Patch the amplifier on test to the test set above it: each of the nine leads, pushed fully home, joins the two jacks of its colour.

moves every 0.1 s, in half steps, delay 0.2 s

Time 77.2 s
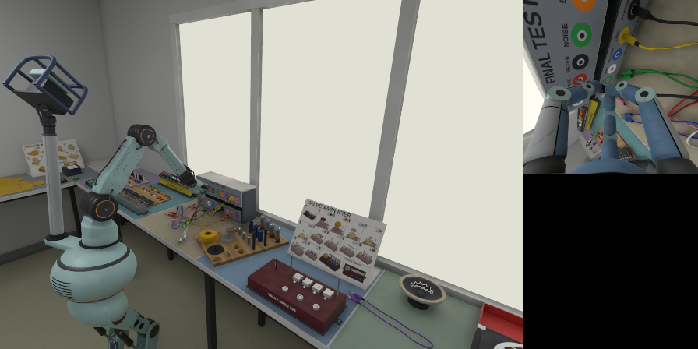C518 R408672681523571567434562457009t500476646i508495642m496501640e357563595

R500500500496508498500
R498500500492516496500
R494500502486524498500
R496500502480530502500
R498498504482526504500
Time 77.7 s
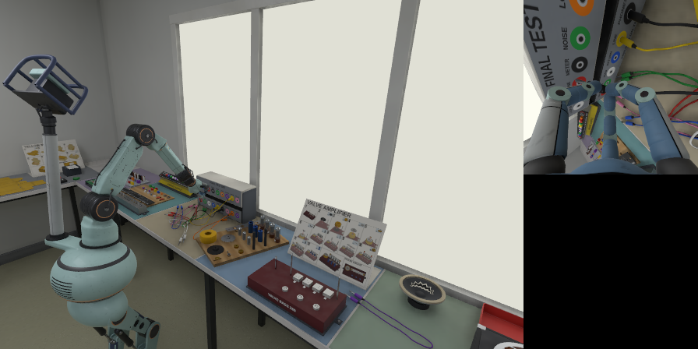C518 R408673681532576557429559462009t500476646i508495642m496501640e354563596

R498496504486520508500
R498496502490516512500
R498498502490514514500
R502498502492514512500
R502496504494512512500
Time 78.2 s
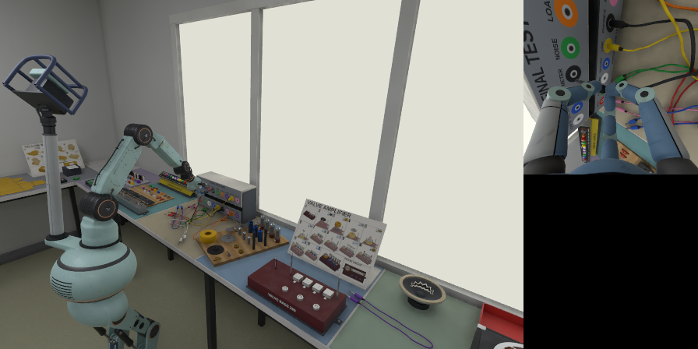C518 R407672681534584542418548469009t500476646i508495642m496501640e352564598

R502496502496508510500
R502498502498504506500
hold
R500500500
hold
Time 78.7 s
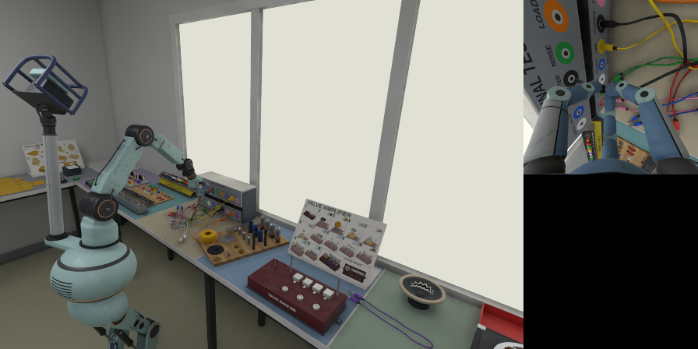C518 R408672682530587538414542472009t500476646i508495642m496501640e352565599

hold
hold
R502500502
R504500504
R508500508
R510500510
